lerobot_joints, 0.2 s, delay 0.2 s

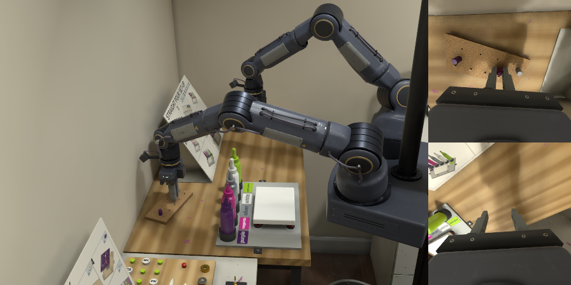R joints -36 55 -38 81 13 55 3, 542 -100 141, -1 0 -100, 0 -100 0, 52. L joints 13 68 9 51 -32 62 23, 641 290 30, -1 0 -100, 31 -95 0, 12. Torso joints 577. Base. Camera -229 1335 951, 49 -73 -48, -85 -53 -6
{"right_j1.pos": -36.0, "right_j2.pos": 55.1, "right_j3.pos": -37.8, "right_j4.pos": 81.3, "right_j5.pos": 12.9, "right_j6.pos": 55.1, "right_j7.pos": 3.2, "right_grip.pos": 47, "left_j1.pos": 13.3, "left_j2.pos": 67.9, "left_j3.pos": 8.5, "left_j4.pos": 50.6, "left_j5.pos": -31.8, "left_j6.pos": 62.0, "left_j7.pos": 23.1, "left_grip.pos": 11, "t1.pos": 576.5, "forward.pos": 0.0, "left.pos": 0.0, "turn_left.pos": 0.0}

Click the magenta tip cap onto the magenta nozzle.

{"right_j1.pos": -36.0, "right_j2.pos": 55.1, "right_j3.pos": -37.8, "right_j4.pos": 81.3, "right_j5.pos": 13.0, "right_j6.pos": 55.1, "right_j7.pos": 3.2, "right_grip.pos": 47, "left_j1.pos": 13.1, "left_j2.pos": 65.7, "left_j3.pos": 8.6, "left_j4.pos": 52.6, "left_j5.pos": -31.6, "left_j6.pos": 62.3, "left_j7.pos": 23.3, "left_grip.pos": 0, "t1.pos": 576.6, "forward.pos": 0.0, "left.pos": 0.0, "turn_left.pos": 0.0}
